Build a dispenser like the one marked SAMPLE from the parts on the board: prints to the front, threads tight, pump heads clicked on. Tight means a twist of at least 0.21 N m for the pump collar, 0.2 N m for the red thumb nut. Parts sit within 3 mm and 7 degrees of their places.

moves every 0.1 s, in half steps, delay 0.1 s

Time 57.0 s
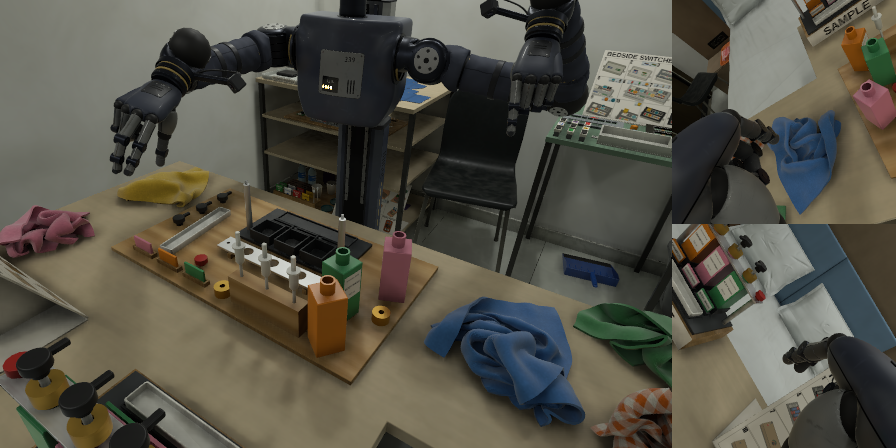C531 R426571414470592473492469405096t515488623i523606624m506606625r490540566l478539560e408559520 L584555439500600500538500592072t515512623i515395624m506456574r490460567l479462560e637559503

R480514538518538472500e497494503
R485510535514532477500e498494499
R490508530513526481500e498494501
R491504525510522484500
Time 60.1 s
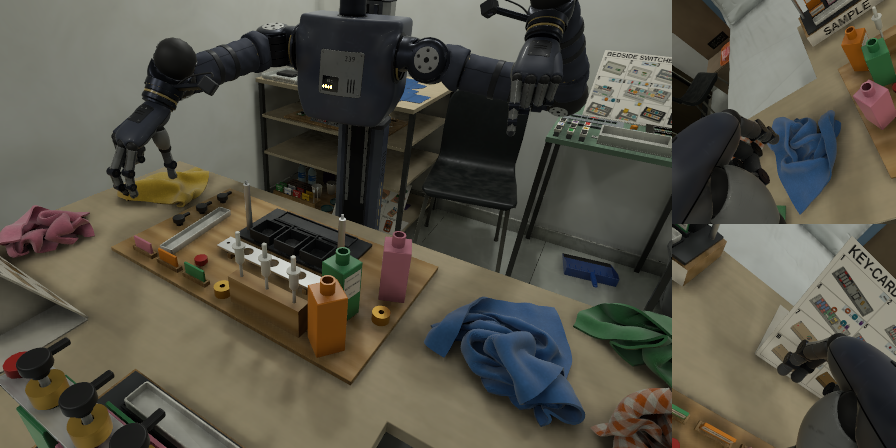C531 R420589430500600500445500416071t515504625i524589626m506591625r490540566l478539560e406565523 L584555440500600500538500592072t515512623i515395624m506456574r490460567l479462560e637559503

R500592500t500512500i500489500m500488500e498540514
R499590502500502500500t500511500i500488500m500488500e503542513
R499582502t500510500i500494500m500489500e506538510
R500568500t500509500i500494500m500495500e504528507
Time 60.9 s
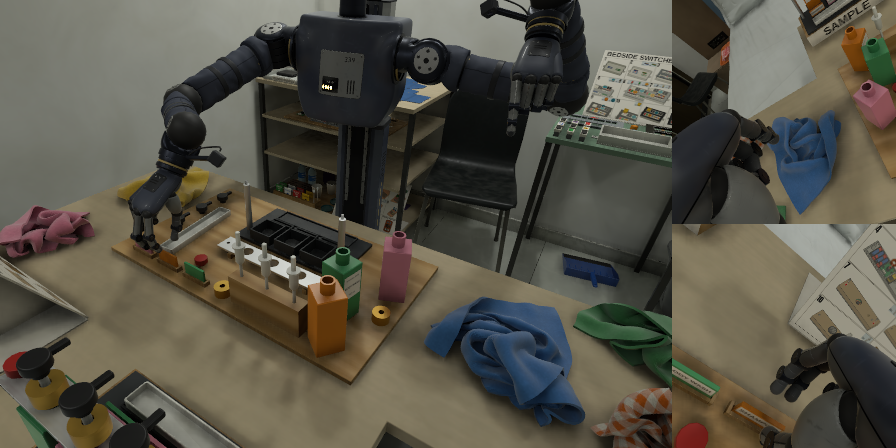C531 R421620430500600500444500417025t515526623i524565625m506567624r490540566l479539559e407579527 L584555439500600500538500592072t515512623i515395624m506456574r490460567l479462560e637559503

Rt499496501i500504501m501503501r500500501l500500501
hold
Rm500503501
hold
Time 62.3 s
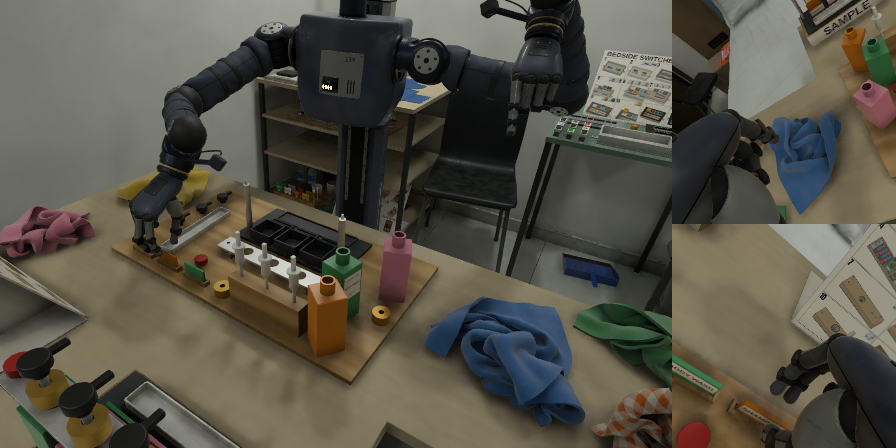C531 R420622430500600500444500417024t515527624i523566626m506566625r490540566l479539560e407579527 L584555439500600500538500592072t515512623i515395624m506456574r490460567l479462560e637559503

R500524500t500504500i500494500m500495500
R500518500t500503500i500494500m500495500
R500512500t500503500i500494500m500495500
Rt500503501i500494500m500495500
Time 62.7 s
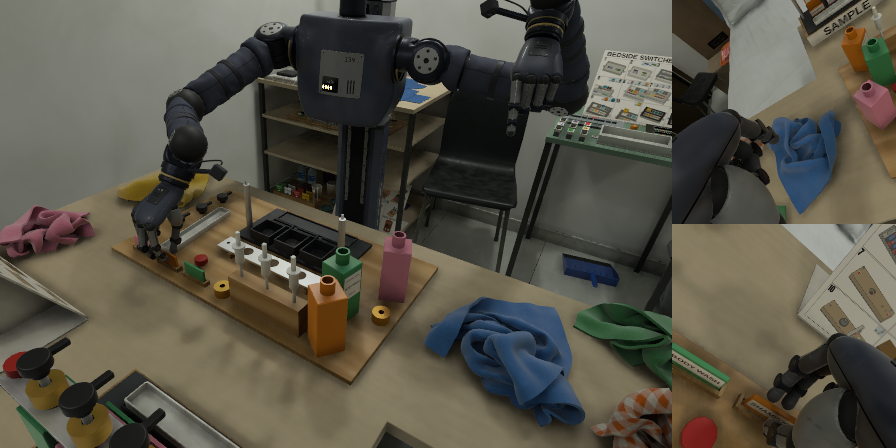C531 R420626430500600500444500417012t515531624i523558626m506560625r490540566l479539560e408581527 L584555439500600500538500592072t515512623i515395624m506456574r490460567l479462560e637559503

Rt500504501i500494500m500495500
Rt500505500i500495499m500495500
Rt500507500m500495500
Rt500505498i499496499m500499499
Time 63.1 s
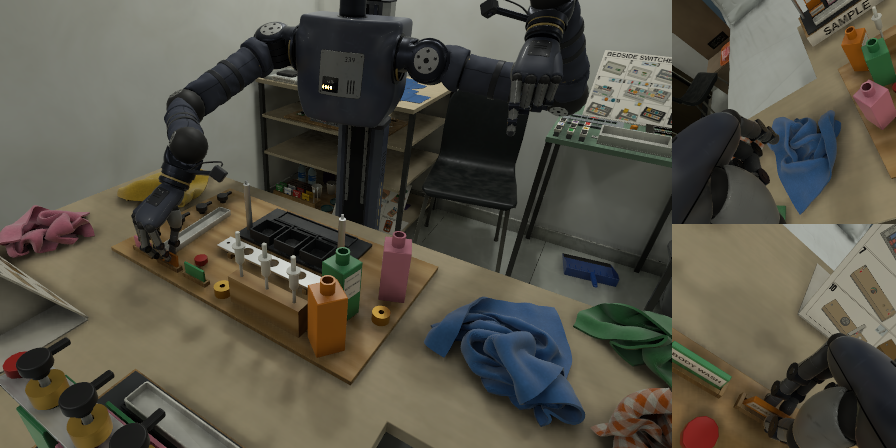C531 R420627430500600500444500417004t515535625i524553626m506554626r490540566l479539560e408582527 L584555439500600500538500592072t515512623i515395624m506456574r490460567l479462560e637559503

Rt501512496i498493498m500497497r500500498l500500498
Rt502518493i497489496m499493496r500500497
Rt502519493i497488495m499492496r500500497l501500497
Rt502519493r500500497
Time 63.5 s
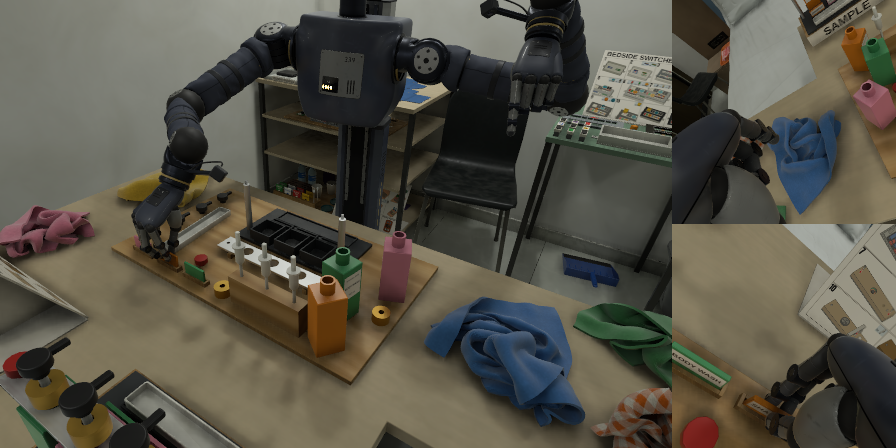C531 R420627430500600500444500417001t515537624i524552626m506553625r490540564l479539558e408582527 L584555439500600500538500592072t515512623i515395624m506456574r490460567l479462560e637559503

Rr500500497l501501497
Rr500500497
Rr500500497l500500498
Rr500500497l500500498
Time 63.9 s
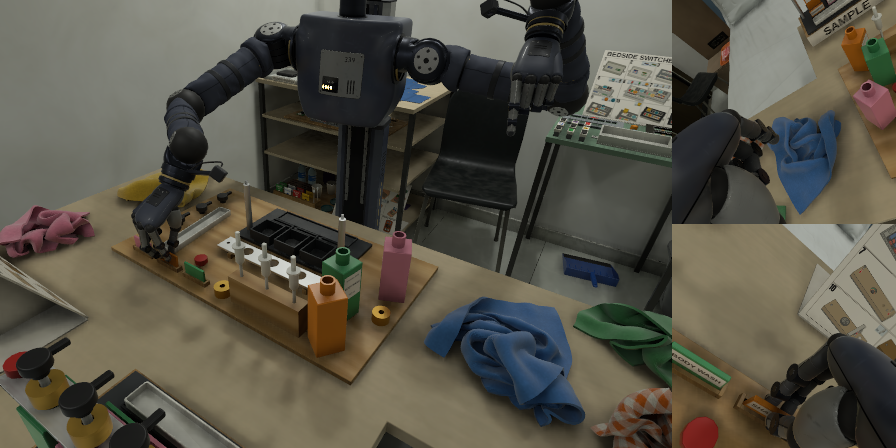C531 R420627430500600500444500417000t515537624i524552626m505552625r490540561l479540555e408582527 L584555439500600500538500592072t515512623i515395624m506456574r490460567l479462560e637559503

hold
Ri497488495r500501498l500501498
hold
hold
R501500502r499501499l500501499
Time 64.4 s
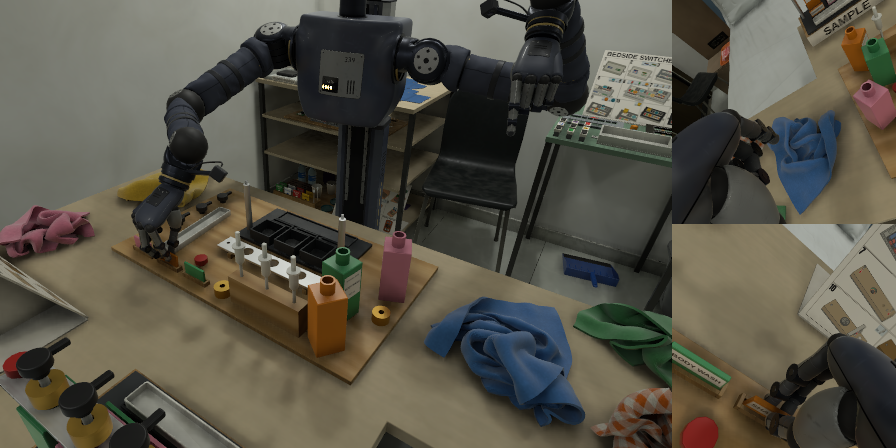C531 R420627430500600500444500417000t515537624i525551626m505552625r491541557l479541552e408582527 L584555439500600500538500592072t515512623i515395624m506456574r490460567l479462560e637559503

hold
hold
Rr500502499
hold
hold
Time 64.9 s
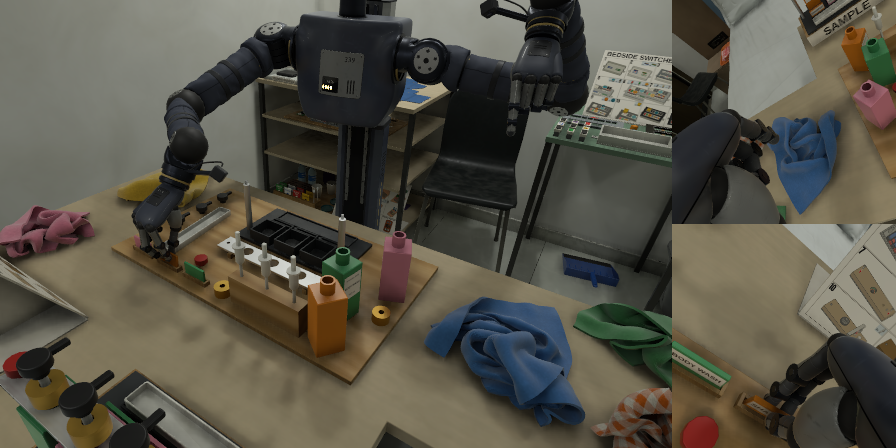C531 R420627430500600500444500417000t515537625i525551626m505552625r490543556l478542551e408582528 L583555439500600500538500592072t515512623i515395624m506456574r490460567l479462560e637559503

R500500500500498500500
hold
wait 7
Ri496487495m500494497
hold
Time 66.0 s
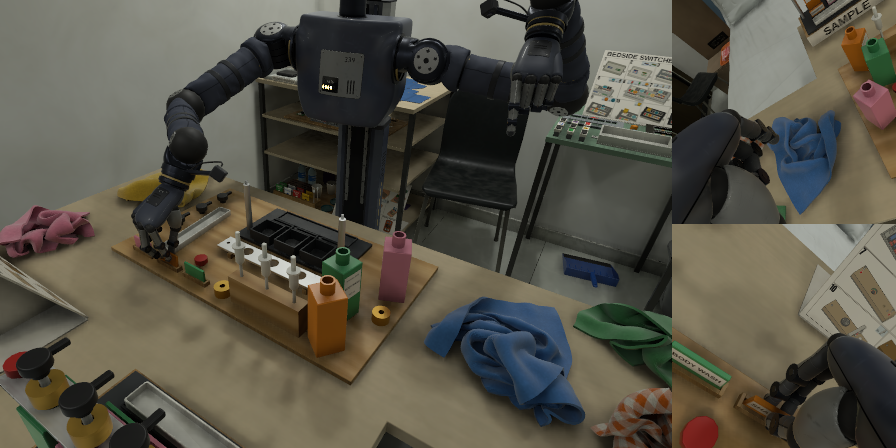C531 R420627430500600500445500417000t515537625i525551626m505552625r490543556l478542551e408582528 L583555439500600500538500592072t515512623i515395624m506456574r490460567l479462560e637559503

hold
hold
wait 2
Ri494487494
R502496501
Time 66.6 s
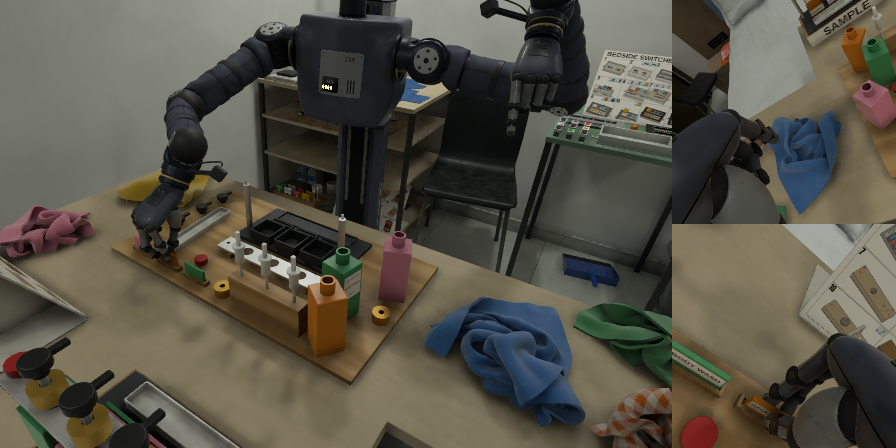C531 R420627430500600500445500417000t515537625i526551626m506552625r490543556l478542551e408582528 L583555439500600500538500592072t515512623i515395624m506456574r490460567l479462560e637559503

R501486502
R505474503
R517464506498500499500
R539460510
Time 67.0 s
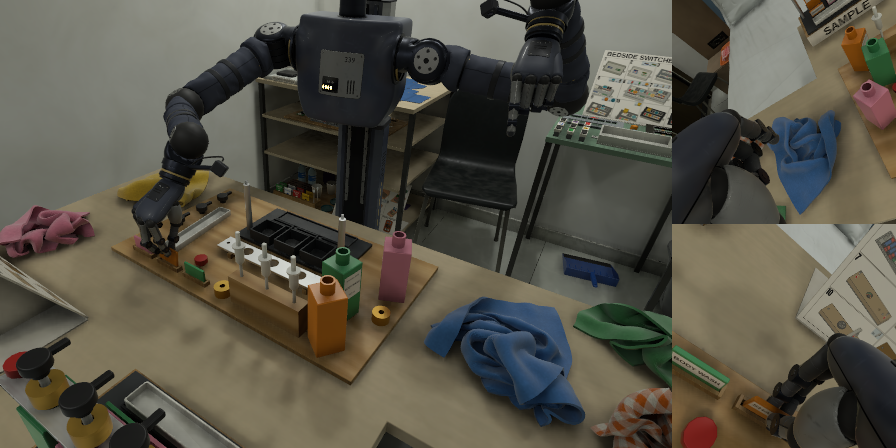C531 R421623430500600500445500417000t514537624i521551626m506552625r490543556l478542551e407581528 L583555439500600500538500592072t515512623i515395624m506456574r490460567l479462560e637559503

R566460515496500499500
R588466521494500498500
R595476525494500498500e516502488
R597482525494500498500
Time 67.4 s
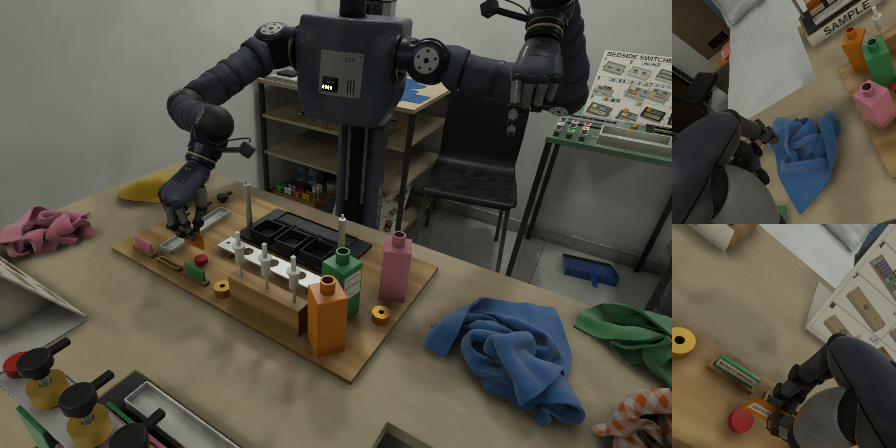C531 R436616434501600496445497417000t514537624i521551626m506552625r490543556l478542551e408581526 L584555439500600500538500592072t515512623i515395624m506456574r490460567l479462560e637559503

R597486523494500498500
R599490524497500497500
R599492524497500497500i499488495
R599494526494500498500e543510476
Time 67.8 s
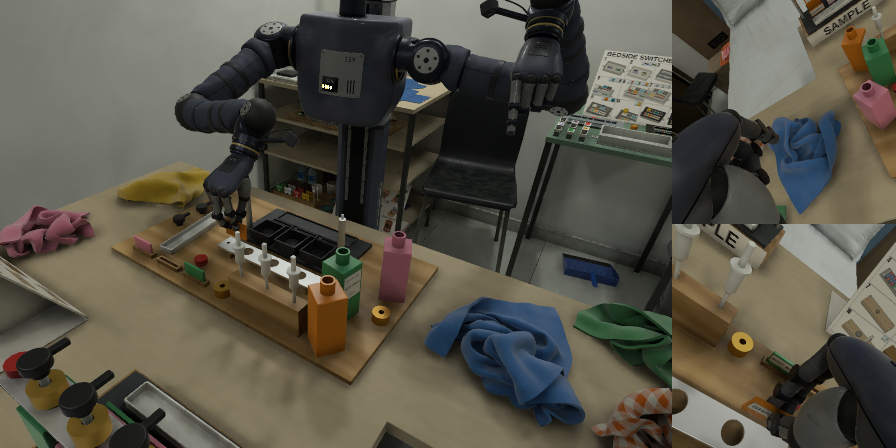C531 R457613439502600492445494417000t514537624i521551626m506552625r490543556l478542551e414583522 L584555439500600500538500592072t515512623i515395624m506456574r490460567l479462560e637559503

R597498525494500498500e546508475
R597500525494500498500e552510474
R599504526494500498500e558514476
R599506524494500498500e563516479
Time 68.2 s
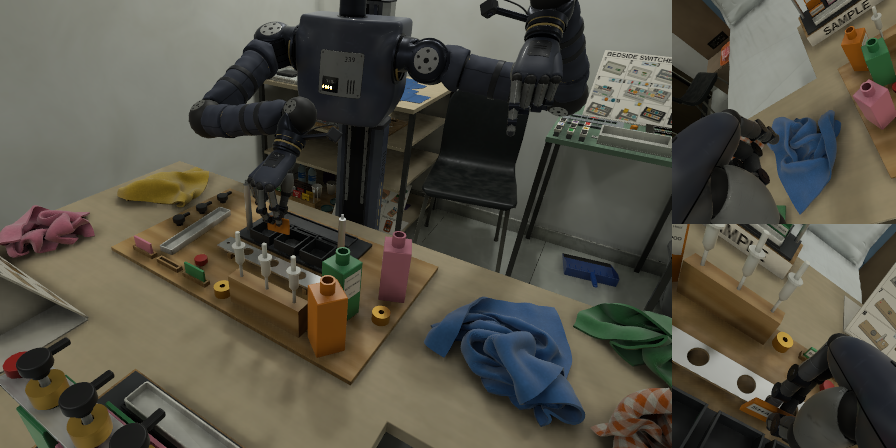C531 R478612444503599487444491417000t514537624i523551626m506553625r490543556l478542551e424585517 L583555439500600500538500592072t515512623i515395624m506456574r490460567l479462560e637559503

R597512523496500499500e567514480
R591518524496500499500e560508483
R575524520494500498500e544492483
R554524514e527480482
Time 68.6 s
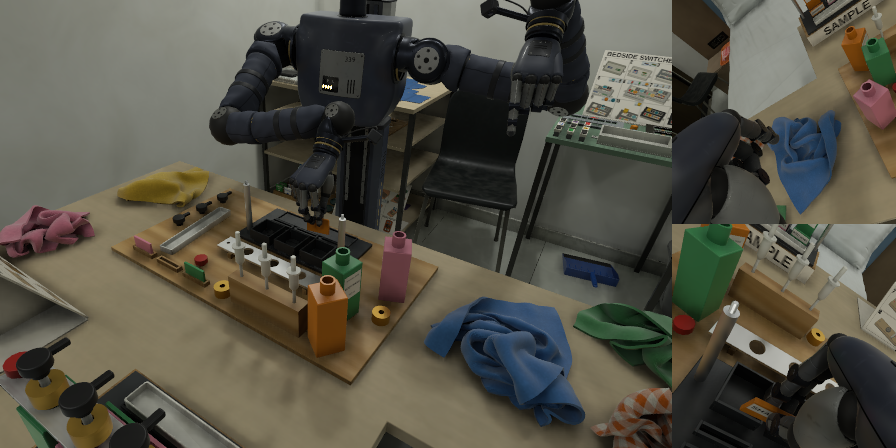C531 R498615449504599484444488418000t514537624i523551626m506553625r490543556l478542551e438588513 L584555439500600500538500592072t515512623i515395624m506456574r490460567l479462560e637559503

R529522508e514484487
R513520505e503492495
hold
hold
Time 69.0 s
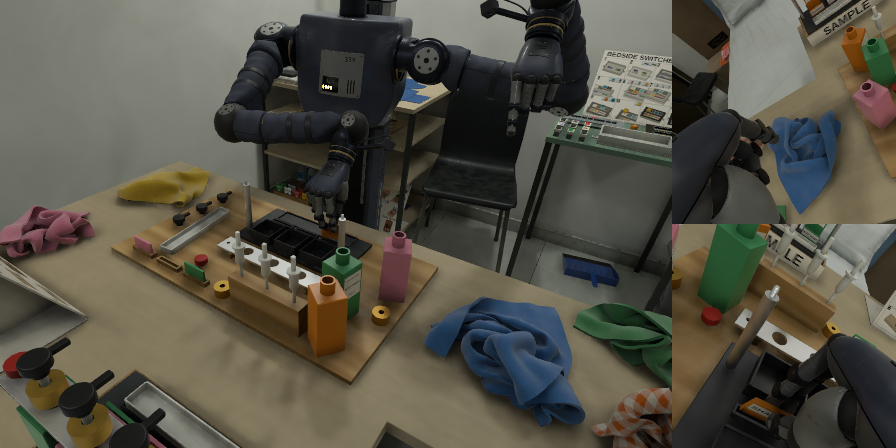C531 R504620450504598482444487418000t514537624i523551626m506553625r490543556l478542551e442585510 L584555439500600500538500593072t515512623i515395624m506456574r490460567l479462560e637559503

hold
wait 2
R500500500498500499500
hold
hold
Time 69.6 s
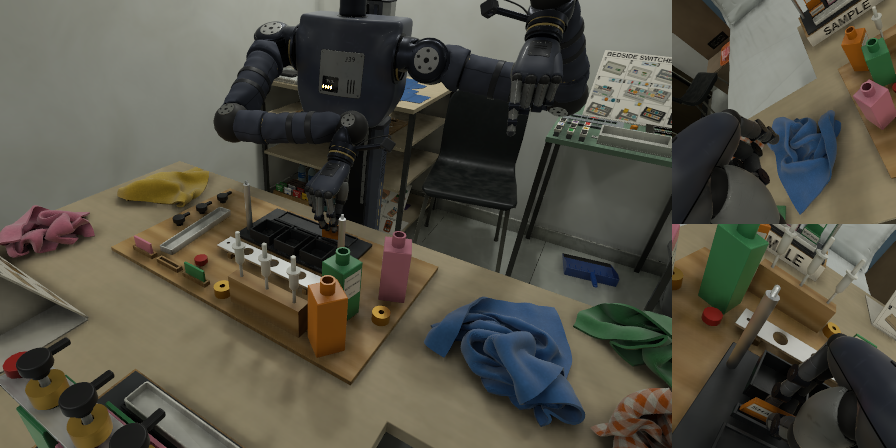C531 R504620450504598482444487418000t514537624i523551626m506553625r490543556l478542551e442585510 L584555439500600500538500592072t515512623i515395624m506456574r490460567l479462560e637559503

hold
Rt504519493
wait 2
R501500498496510501500e506490493
R499502498492518500500e511480488
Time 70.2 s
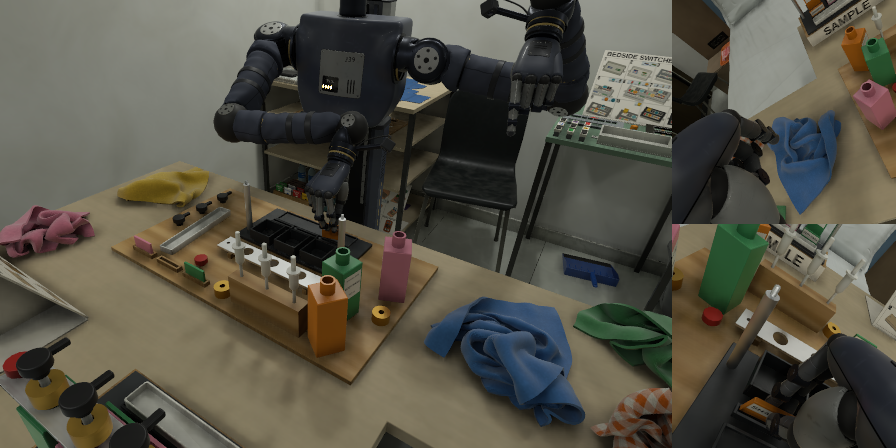C531 R504620450504598481444487418000t514537624i523551626m506553625r490543556l478542551e442585510 L584555439500600500538500592072t515512623i515395624m506456574r490460567l479462560e637559503

R501506498
R500510500498504501500
R499510504
R498504506
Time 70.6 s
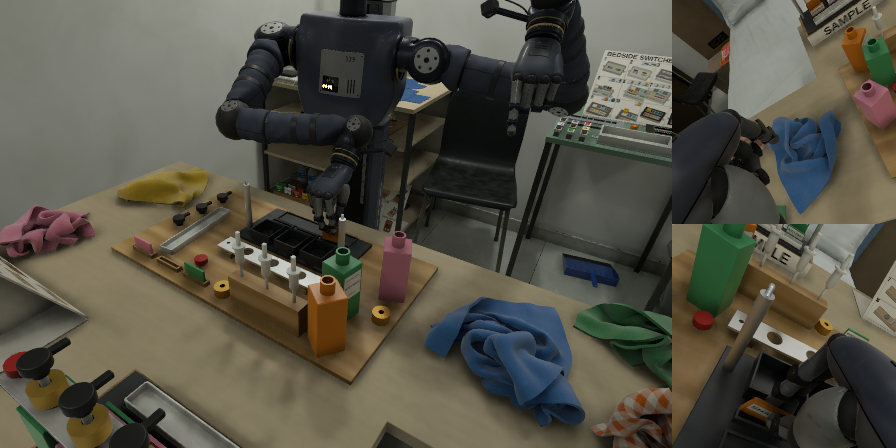C531 R504621450502597477438484423000t514537624i523551626m506553625r490543556l478542551e443583509 L584555439500600500538500592072t515512623i515395624m506456574r490460567l479462560e637559503

R497504503504500499500
R498504499511500499500
R498506493519500499500e504482491
R499508489523500498500e506468485
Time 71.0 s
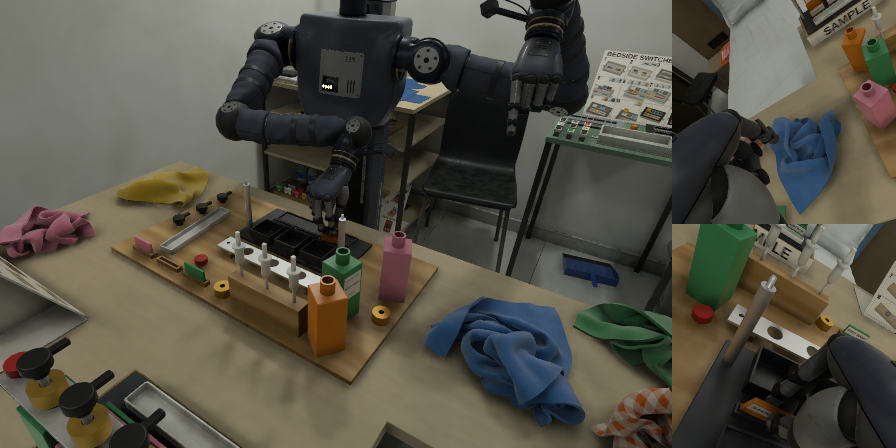C531 R504622450503598481438486423000t514537624i523551626m506553625r490543556l478542551e443583509 L584555439500600500538500592072t515512623i515395624m506456574r490460567l479462560e637559503

R499512487523500500500e514474487
R501512490520500503500
R502506494512500503500
hold
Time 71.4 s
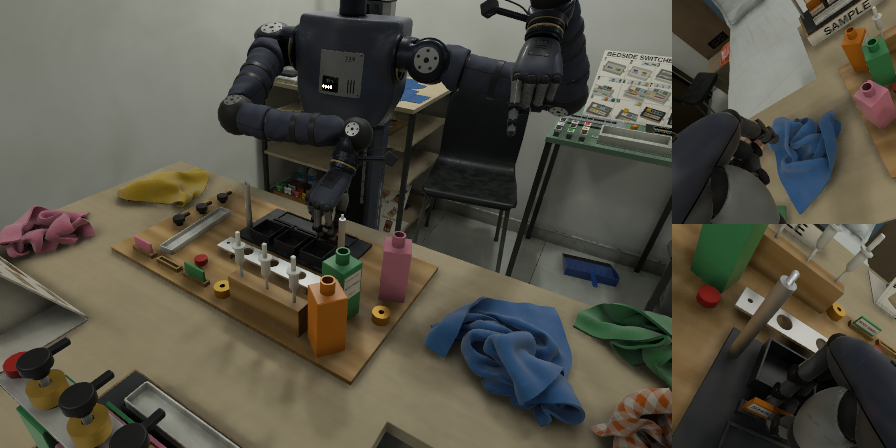C531 R504625449503600495438498422000t514537624i523551626m506553625r490543556l478542551e446578507 L584555439500600500538500593072t515512623i515395624m506456574r490460567l479462560e637559503

hold
R498502499
hold
hold
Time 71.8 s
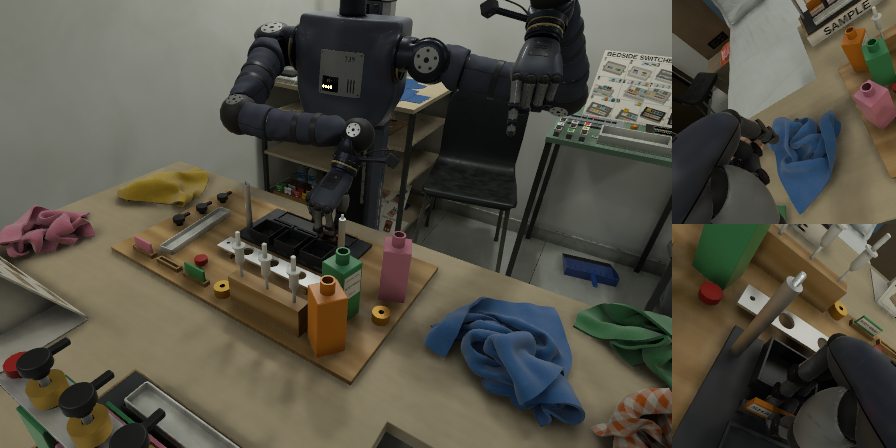C531 R504625448502600498438500422000t514537624i523551626m506553625r490543556l478542551e447578507 L584555440500600500538500592072t515512623i515395624m506456574r490460567l479462560e637559503

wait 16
Rt505519493
hold
hold
hold
hold
hold
hold
hold
hold
hold
hold
hold
R500500500t502510497i499494498m500497499
Rt499500500i500499500m500499500
R500498500t500498500i500501500m500501500
R500496500t500497500i500503500m500503500
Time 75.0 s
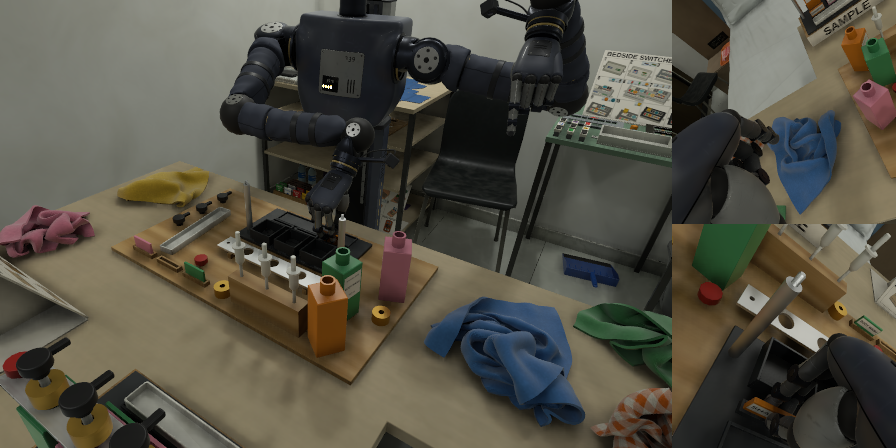C531 R504625448502600498438500422001t514536625i523552626m506554625r490543556l478542551e447578507 L584555440500600500538500592072t515512623i515395624m506456574r490460567l479462560e637559503

R500486500t501497500i500507501m500504500e497486495
R496476499t501494500i501515501m500508500r500499502l500499501e494474492
R479472492t501495499i501514499r500497503l501497503e479464492
R459474483500498500500t500499499i501509499r500499505l500498505
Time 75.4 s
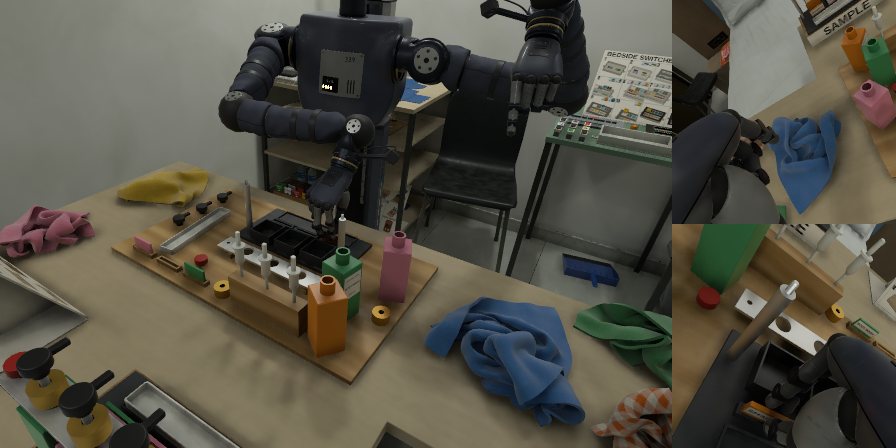C531 R504622448502600498438500422011t515531625i523557627m506558625r490543556l478541551e446575506 L584555439500600500538500592072t515512623i515395624m506456574r490460567l479462560e637559503

R431480470i500501499r500499503l500499503
R413486461502496501500t500502500r500500502l500500502
R403490458r500500502l501500502
R402494458500496500500r500500502e442484516
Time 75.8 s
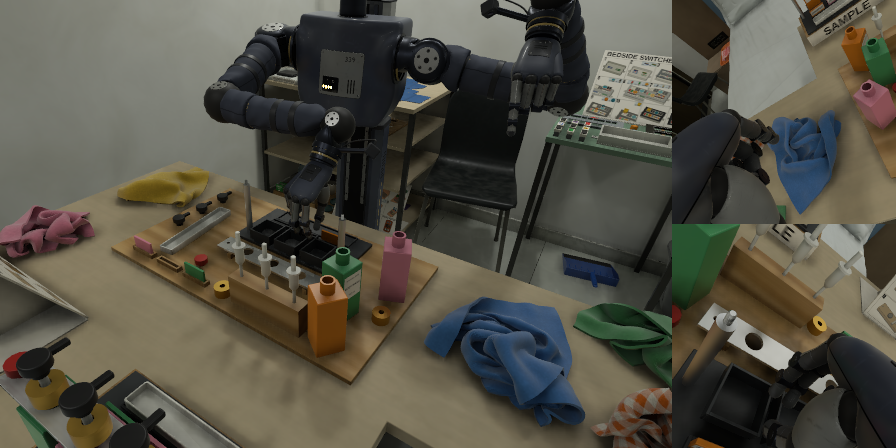C531 R493618444501600498438500421018t515530624i523564626m506562625r490541561l478539555e437571507 L584555439500600500538500592072t515512623i515395624m506456574r490460567l479462560e637559503

R403496458500496500500r500500502e446482517
R403498458r500500502l500500502
R403500458500496500500r500500502
R402502456r500500502l500500502
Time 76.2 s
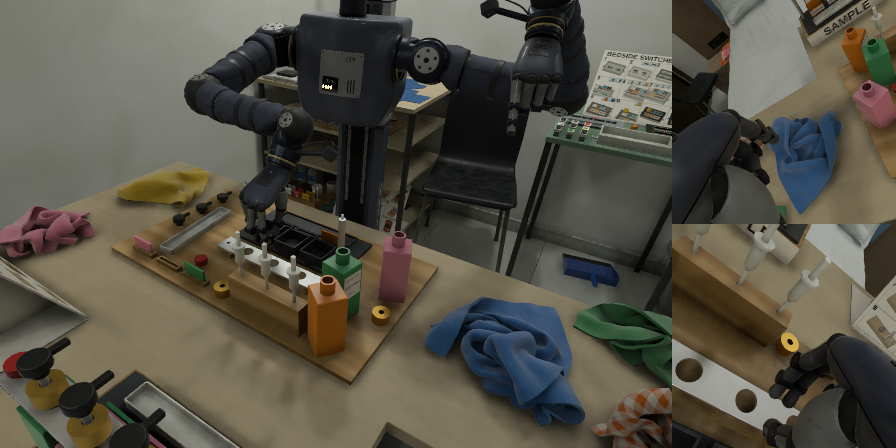C531 R470617434501600500441500419017t515531624i523563626m506562625r490541564l479539558e425568510 L584555439500600500538500592072t515512623i515395624m506456574r490460567l479462560e637559503

R402504456499496502500
R405508459r500499501
R416510464498498501500
R430512469498498499500e488496505
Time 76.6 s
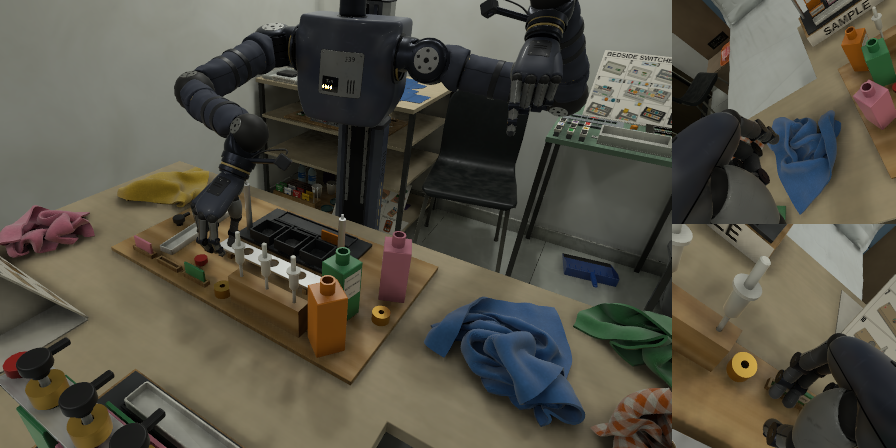C531 R452618425500600500443500418017t515531624i523563626m506562625r490541565l479539560e419567513 L584555439500600500538500592072t515512623i515395624m506456574r490460567l479462560e637559503

R450512479500498500500
R466510487
R485506494
hold
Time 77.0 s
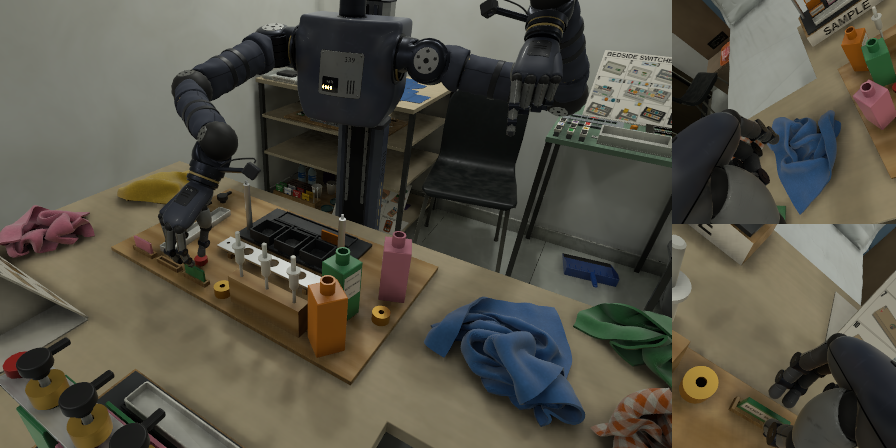C531 R438620419501600500444500417017t515531624i523563626m506562625r490540566l479539560e418567514 L583555439500600500538500592072t515512623i515395624m506456574r490460567l479462560e637559503

hold
hold
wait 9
R500510500
R502520501499498502500
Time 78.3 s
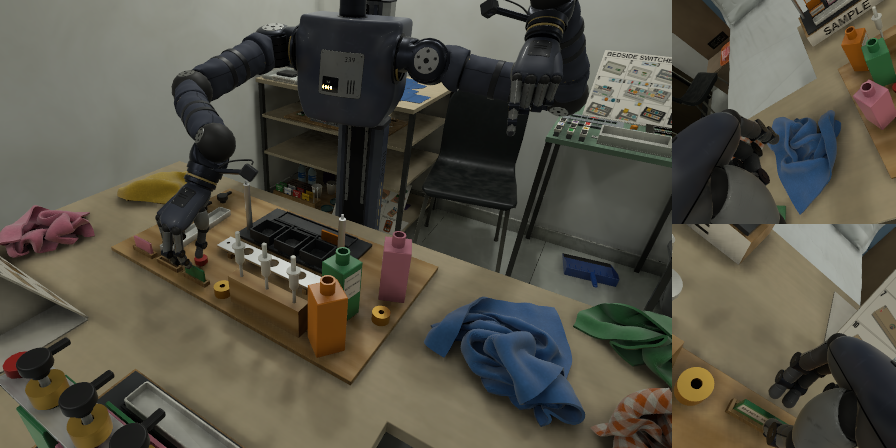C531 R437621419500600500444500417017t515531624i523563626m506562625r490540566l479539560e418567514 L584555439500600500538500592072t515512623i515395624m506456574r490460567l479462560e637559503

R502526501
R500522500
R500514500
hold
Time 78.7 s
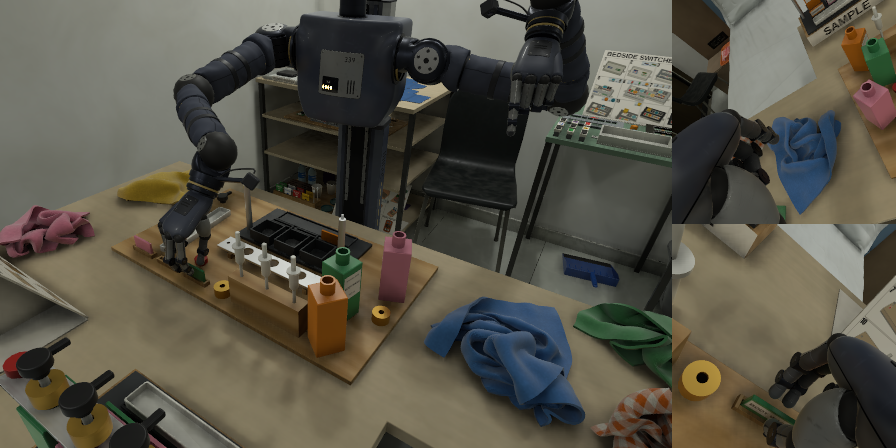C531 R437625419500600500445500417017t515531624i523563626m506562625r490540566l479539560e419569514 L584555439500600500538500592072t515512623i515395624m506456574r490460567l479462560e637559503

hold
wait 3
R498504499t500504500i500494500m500495500
R498506499
R499506502t500504500i500494500m500495500
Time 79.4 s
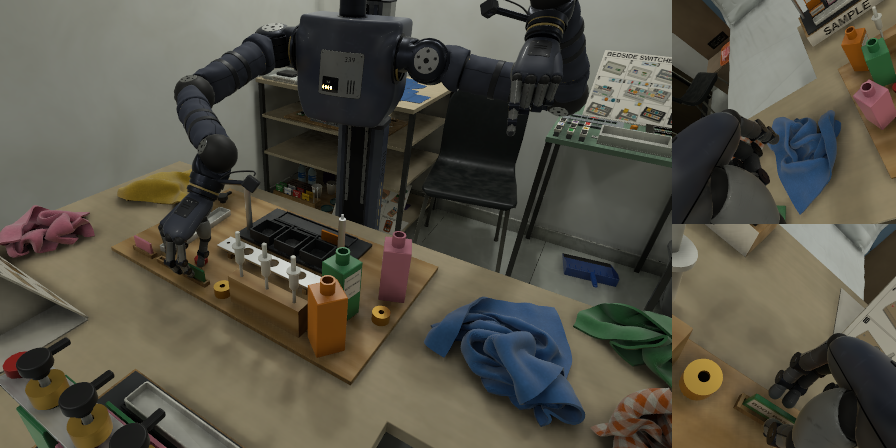C531 R437626419500600500445499417015t515532624i523561626m506561625r490540566l479539560e419570514 L584555439500600500538500592072t515512623i515395624m506456574r490460567l479462560e637559503

Rt500504500i500494500m500495500
Rt500504500i500494500m500495500
Rt500504500i500495499m500495500
Rt500503499m500499499
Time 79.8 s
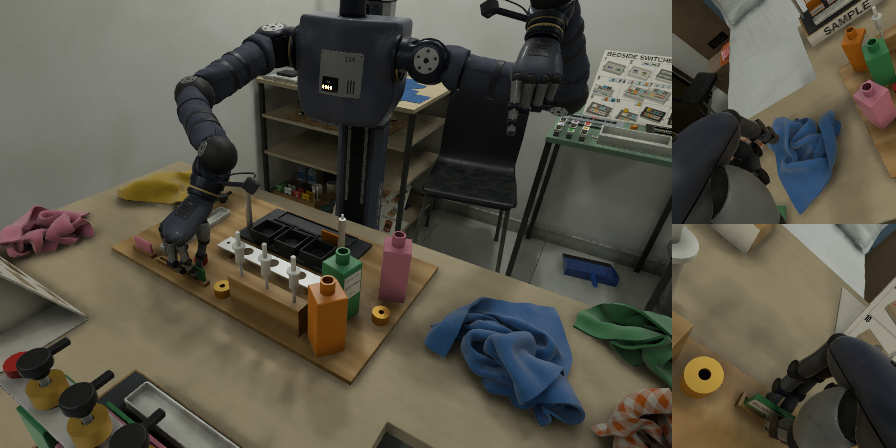C531 R437627419500600500445499417003t515536624i524554626m506555626r490540566l479539560e419570514 L584555439500600500538500592072t515512623i515395624m506456574r490460567l479462560e637559503

R500500500501502498500t501510496i499494497m500497497r500501498l500500498
Rt502517493i498492496m500494496r500500497l501500497
R500500500500500500500t502518493i497491496m499493496r500500497
Rm499492497r500500497l501501497
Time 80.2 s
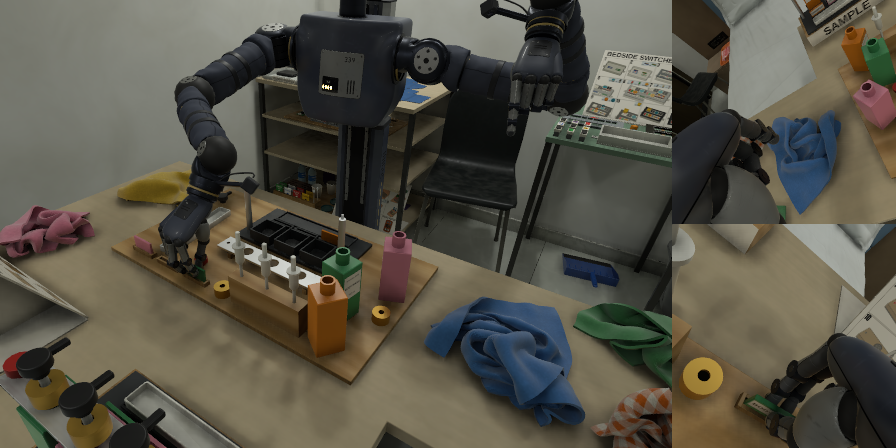C531 R437627419500600500444500417001t515538624i524553625m506554625r490540564l479539558e419570514 L584555439500600500538500592072t515512623i515395624m506456574r490460567l479462560e637559503

Ri498490496r500500497
Ri498490496r500500497l500500498
Rr500500497l500500498
hold
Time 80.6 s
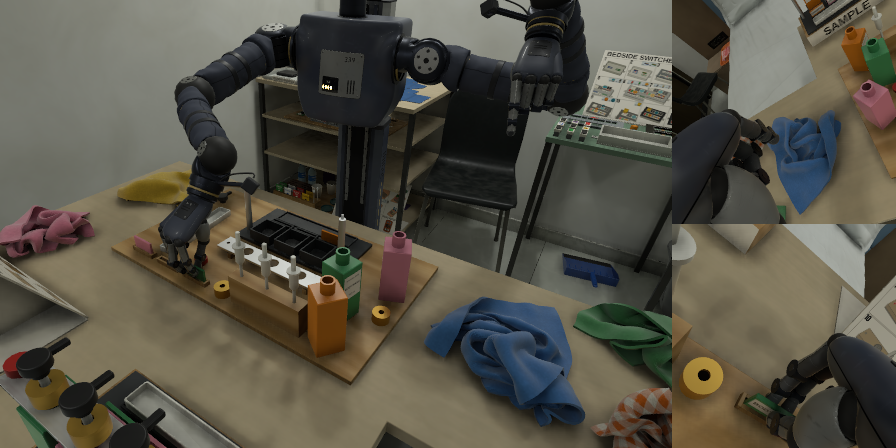C531 R437627419500600500444500417000t515538624i524553625m506553625r490540560l479540555e419570514 L584555439500600500538500592072t515512623i515395624m506456574r490460567l479462560e637559503

Rm500493496r500501497l500501498
hold
hold
Rr499501499l500501499
hold
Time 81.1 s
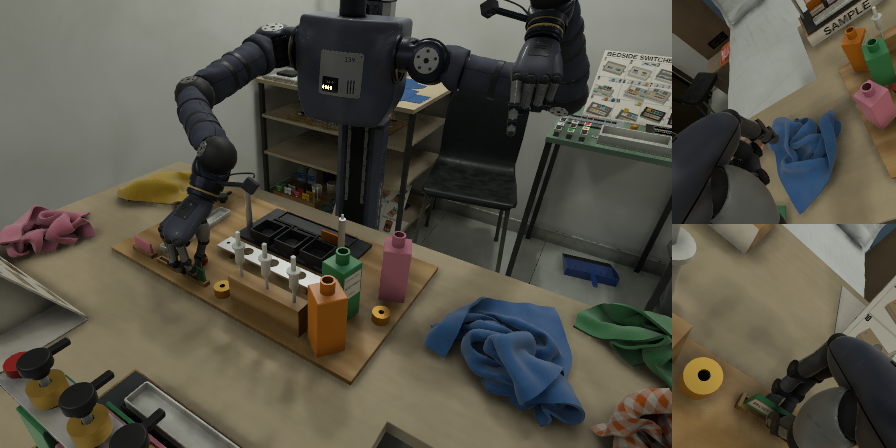C531 R437627419500600500444500417000t515538624i524553625m507553625r490542557l478541552e419570514 L584555439500600500538500592072t515512623i515395624m506456574r490460567l479462560e637559503

hold
Rr500502499
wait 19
R500488500
R501478502
R509466513498500499500
R520460528496500499500
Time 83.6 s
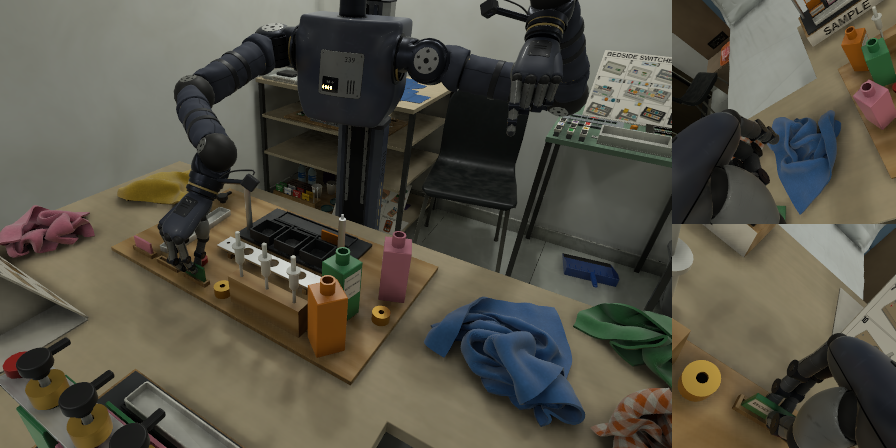C531 R437625419500600500444500417000t515538624i524553625m507553625r490543556l478542551e418569514 L583555439500600500538500592072t515512623i515395624m506456574r490460567l479462560e637559503

R533452546494500500500e463482521
R544450561494500500500e463480521
R550452569494500498500e468486520
R554456572494500498500t503517494i498491497m499492496e472490520
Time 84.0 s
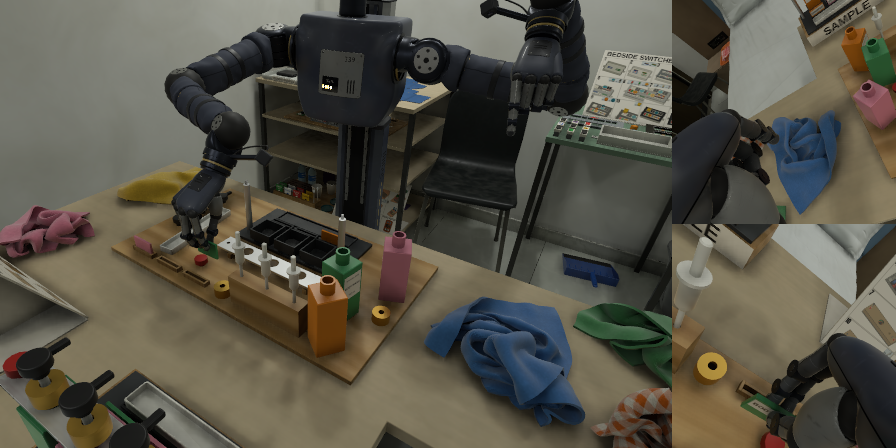C531 R442617426500600496444496417000t515538624i523553625m507553625r490543556l478542551e412566518 L583555439500600500538500592072t515512623i515395624m506456574r490460567l479462560e637559503

R555462574494500498500e479494515
R555466574494500500500e484496512
R556472577494500500500e492498506
R558480577494500498500e498500501
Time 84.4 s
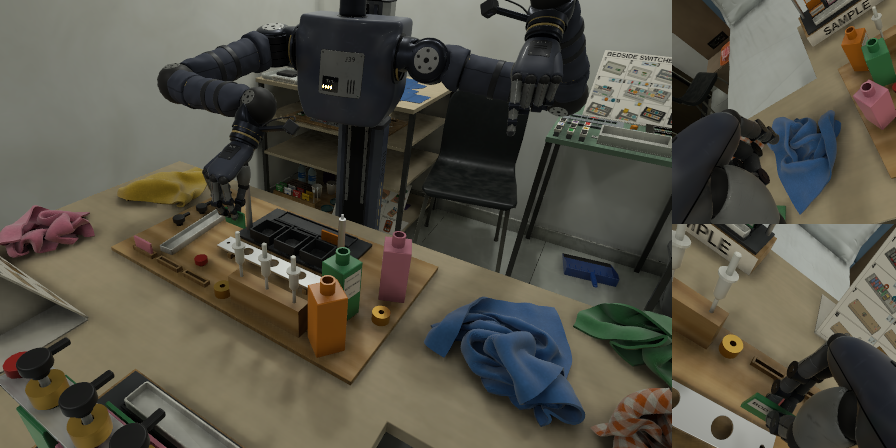C531 R455607443500599490444491417000t516538624i524553626m507553625r490543556l478542551e407565522 L584555439500600500538500592072t515512623i515395624m506456574r490460567l479462560e637559503

R560492580494498498500e504510499
R558508577494498500500e509518496
R554532572494500500500e516528494
R546554562494500498500e519540497
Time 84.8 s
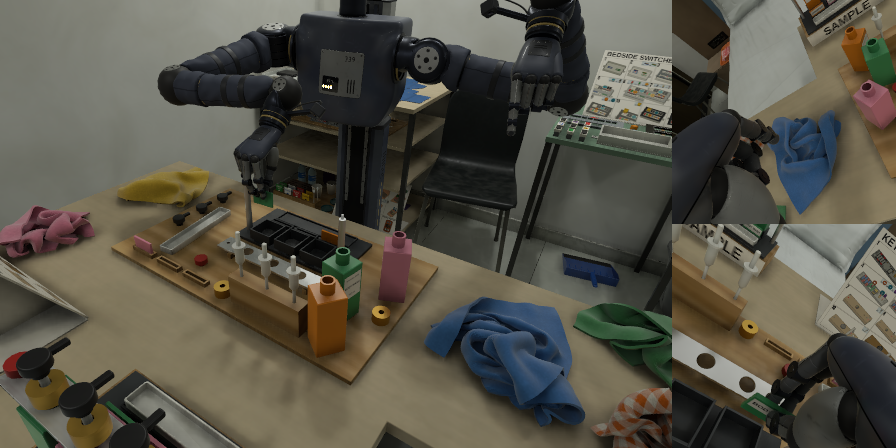C531 R467605459501599484445487418000t516538624i524553626m507553625r490543556l478542551e407566522 L584555439500600500538500593072t515512623i515395624m506456574r490460567l479462560e637559503

R533562542494500498500e514542502
R518560525496500499500e511536505
R509546513498500499500
R505530505
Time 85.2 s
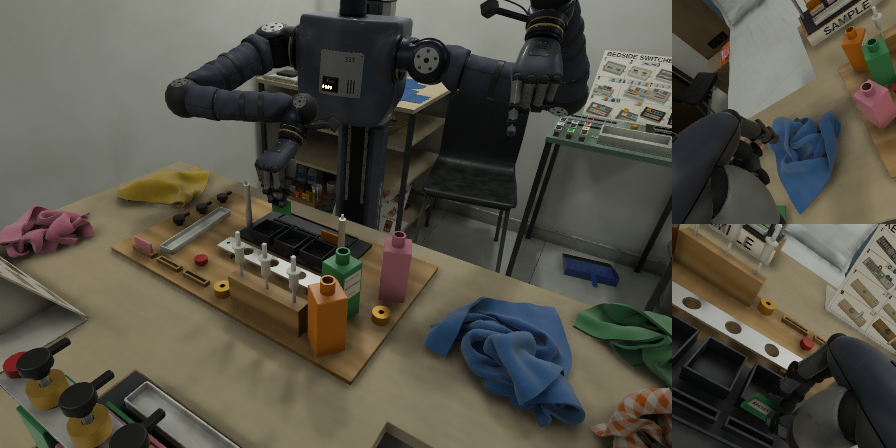C531 R475616469501598479445483418000t516538624i524553626m507553625r490543556l478542551e410574522 L584555439500600500538500592072t515512623i515395624m506456574r490460567l479462560e637559503

R502514501
R500504500
hold
hold
hold
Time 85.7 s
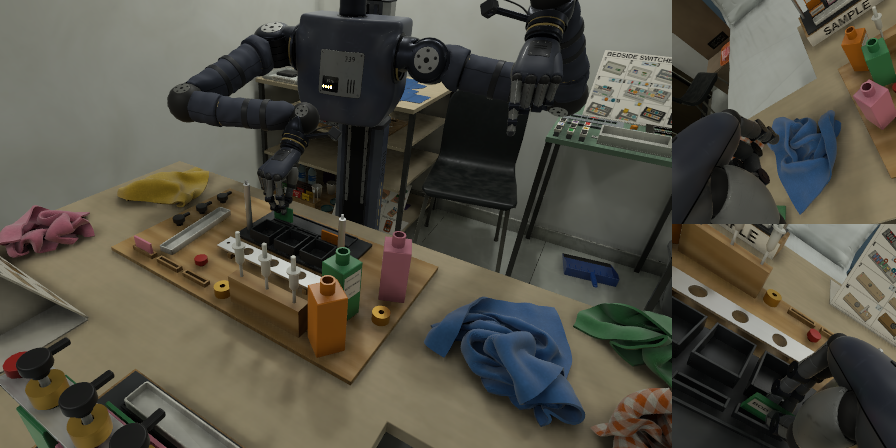C531 R475620469501598479445483418000t516538624i524553626m507553625r490543556l478542551e411577523 L584555439500600500538500592072t515512623i515395624m506456574r490460567l479462560e637559503

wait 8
R499506502493498502500
R499510502487496503500
R499510504
R498504506
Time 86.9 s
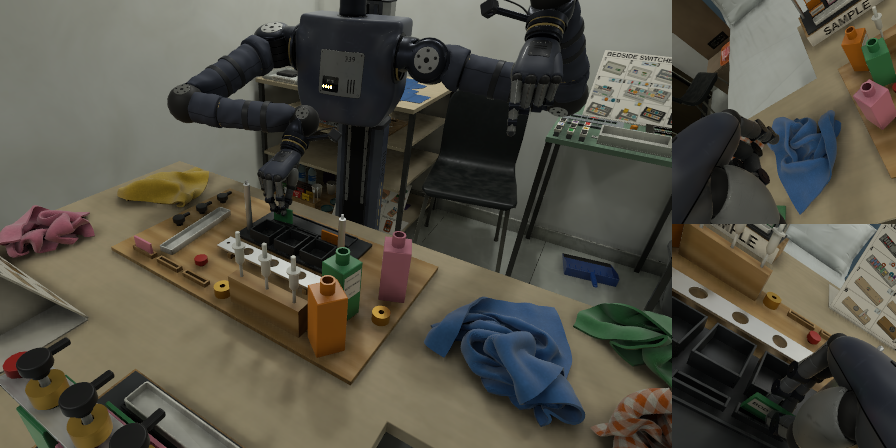C531 R475621469500597476446480418000t516538624i524553626m507553625r490543556l478542551e410578523 L584555439500600500538500592072t515512623i515395624m506456574r490460567l479462560e637559503

R499504504504500499500
R498504499509500498500
R497506495517500498500
R496508491523500500500
